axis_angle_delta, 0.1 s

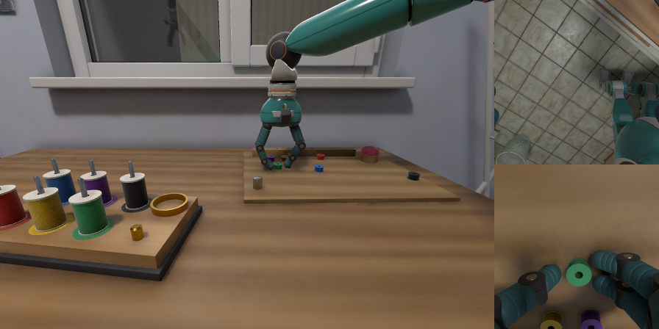R 540 -389 26, 0 -1 -100, 54 84 -1, 25, tips 0 -22 146, 12 21 146, -12 21 146. L 370 379 480, 0 0 -100, 0 -100 0, 126, tips 0 75 145, 12 -74 147, -12 -74 147. Base. Head -34 20. Camera 174 -52 197, 78 -53 -34, -56 -83 0

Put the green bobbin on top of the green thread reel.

right position: 0.0 0.0 -0.2; rotation: 0.27 -0.96 0.02 0.1; gripper: 2.5; thumb: 0.0 -0.1 0.0; middle: 0.0 0.0 0.0
left position: 0.0 0.0 0.0
base: 0.0 0.0 0.0
head: 0.1 0.0
